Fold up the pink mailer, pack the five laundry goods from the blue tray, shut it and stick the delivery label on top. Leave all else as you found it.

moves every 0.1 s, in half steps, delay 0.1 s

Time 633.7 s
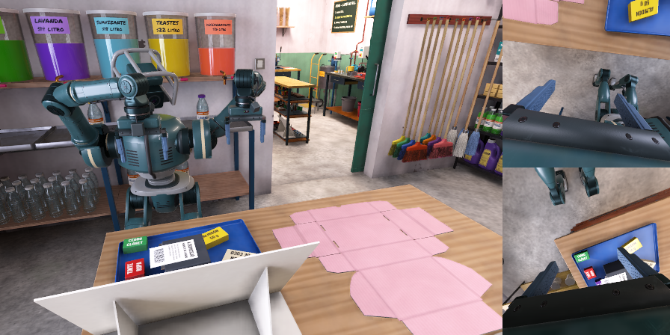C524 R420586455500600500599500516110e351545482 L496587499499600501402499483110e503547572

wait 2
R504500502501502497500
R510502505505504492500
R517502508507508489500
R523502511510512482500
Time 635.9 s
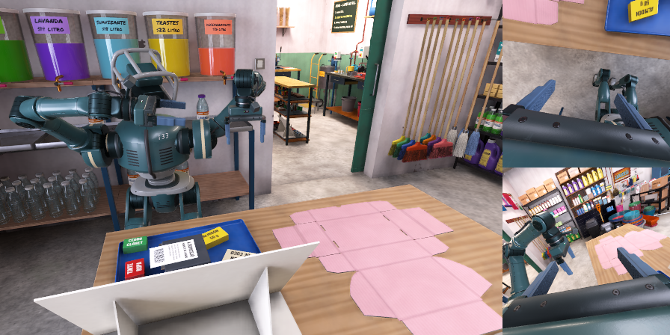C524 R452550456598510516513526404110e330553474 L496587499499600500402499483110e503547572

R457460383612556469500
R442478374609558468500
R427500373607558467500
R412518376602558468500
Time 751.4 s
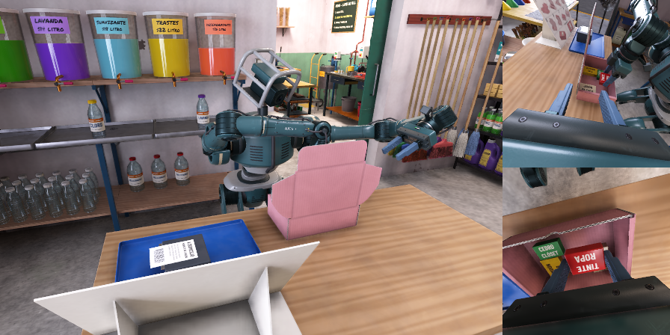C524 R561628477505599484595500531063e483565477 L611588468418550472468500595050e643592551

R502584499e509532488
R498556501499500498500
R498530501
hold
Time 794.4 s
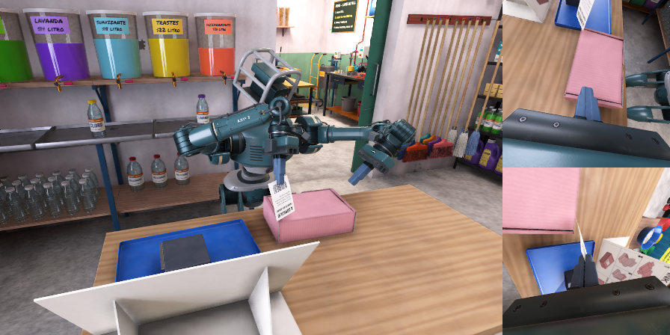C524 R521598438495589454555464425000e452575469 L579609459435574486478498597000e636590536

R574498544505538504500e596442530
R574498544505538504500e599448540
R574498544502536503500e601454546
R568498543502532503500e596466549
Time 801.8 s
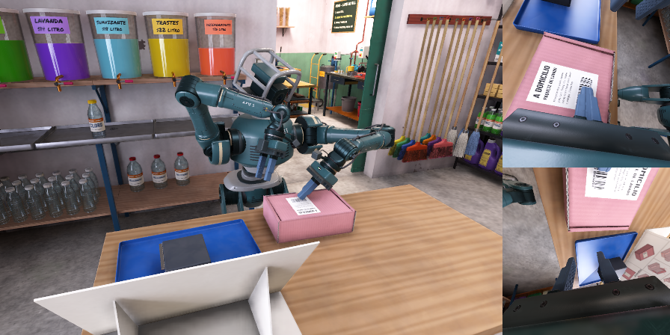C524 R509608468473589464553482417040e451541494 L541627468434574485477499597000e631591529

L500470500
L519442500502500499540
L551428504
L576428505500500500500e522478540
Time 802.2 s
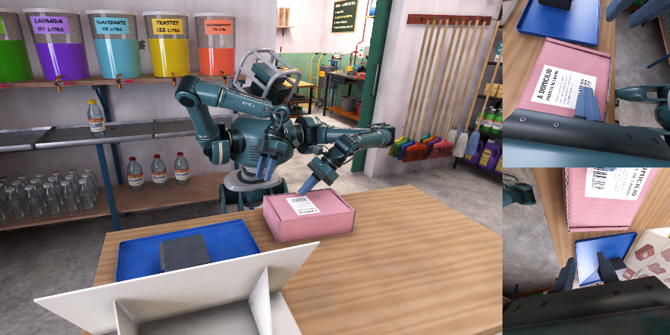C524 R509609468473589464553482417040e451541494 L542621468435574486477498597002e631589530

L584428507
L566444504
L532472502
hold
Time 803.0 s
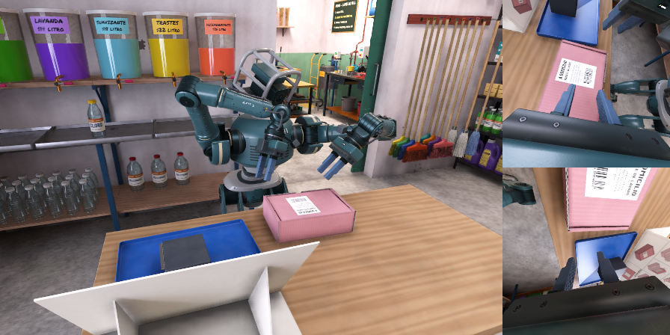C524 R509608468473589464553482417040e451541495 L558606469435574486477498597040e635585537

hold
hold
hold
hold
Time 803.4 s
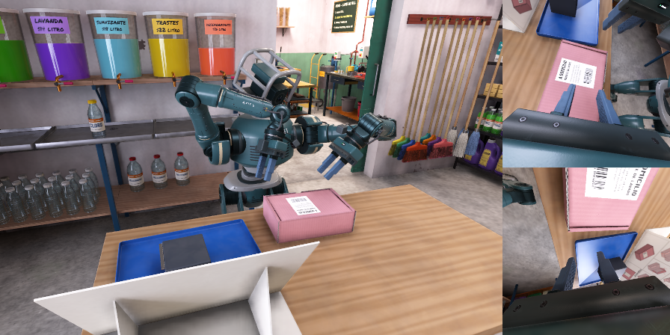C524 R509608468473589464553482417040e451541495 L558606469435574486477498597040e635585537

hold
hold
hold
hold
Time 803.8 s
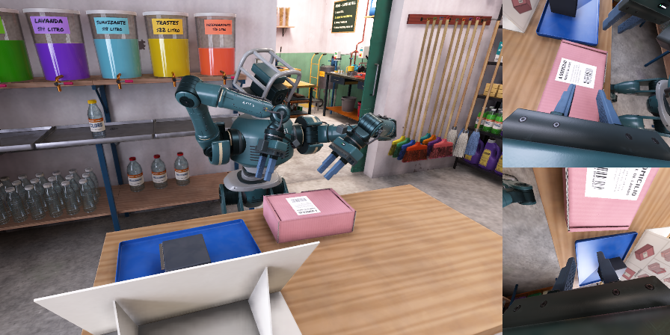C524 R509608468473589464553482417040e451541495 L558606469435574486477498597040e635586537

done
